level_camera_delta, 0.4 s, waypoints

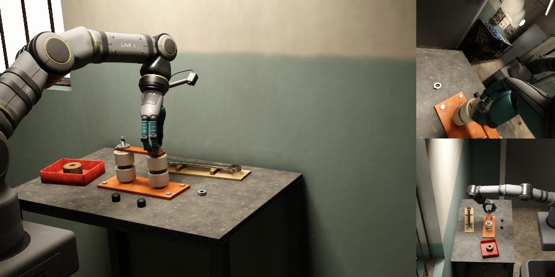R -139 413 1375, 0 100 0, -26 0 -97, 27, tips 13 20 104, 20 59 105, 5 60 105. Base. Camera 1319, -2 28 96, 100 6 0

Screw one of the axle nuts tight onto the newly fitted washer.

R500501500500438500499t499500500i500500500m500499500 B500500500
